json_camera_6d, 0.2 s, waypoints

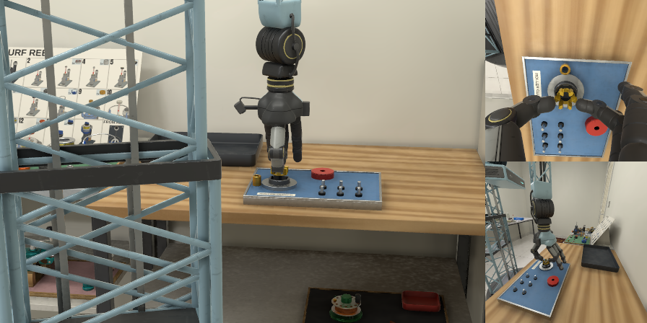R 85 12 1832, 1 96 27, 15 -27 95, 33, tips 0 -30 158, 30 101 173, 0 26 160, -30 101 173. Camera 580, -1 -96 -28
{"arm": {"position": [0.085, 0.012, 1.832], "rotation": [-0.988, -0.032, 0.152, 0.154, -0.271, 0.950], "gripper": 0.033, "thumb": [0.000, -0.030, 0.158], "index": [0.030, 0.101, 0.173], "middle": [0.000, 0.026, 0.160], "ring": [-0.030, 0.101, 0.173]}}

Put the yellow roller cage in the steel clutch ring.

{"arm": {"position": [0.084, 0.016, 1.832], "rotation": [-0.988, -0.030, 0.151, 0.154, -0.269, 0.951], "gripper": 0.018, "thumb": [0.000, -0.028, 0.157], "index": [0.030, 0.099, 0.174], "middle": [0.000, 0.022, 0.159], "ring": [-0.030, 0.101, 0.173]}}
